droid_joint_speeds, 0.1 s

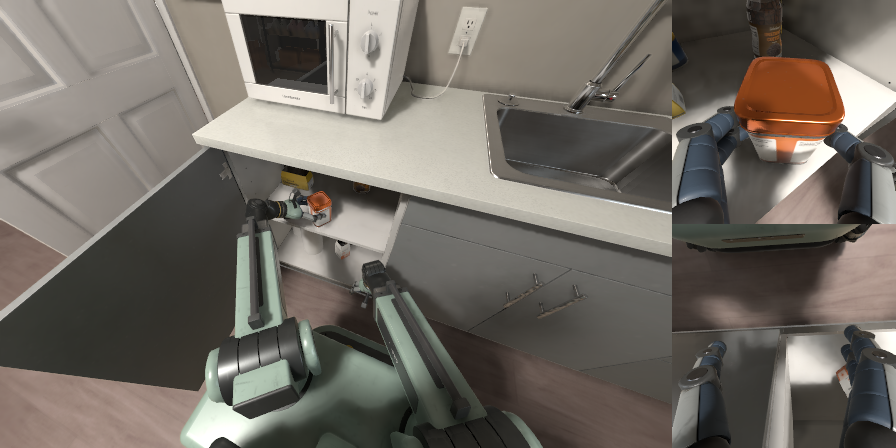R joints -33 67 6 -6 -63 -55, 403 35 370, 11 -4 -99, 0 100 -4, 126, tips 0 -75 146, 12 74 147, -12 74 147. L joints 40 81 26 63 -71 0, 567 331 595, 73 -49 -48, -56 -83 0, 67, tips 0 45 146, 12 -39 146, -12 -39 146. Torso joints 272. Camera 31 30 1237, 59 24 -77, 38 -93 0

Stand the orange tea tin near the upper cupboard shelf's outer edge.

[0.00, 0.00, 0.000, 0.00, 0.00, 0.00, 0.00, 0.000, 0.000, 0.000, 0.000, 0.000, 0.000, 0.000, 0.000, 0.000, 0.03, 0.02, -0.002, -0.01, -0.04, 0.01, 0.58, 0.000, 0.105, 0.025, 0.000, -0.086, 0.021, 0.000, -0.086, 0.021, 0.000]
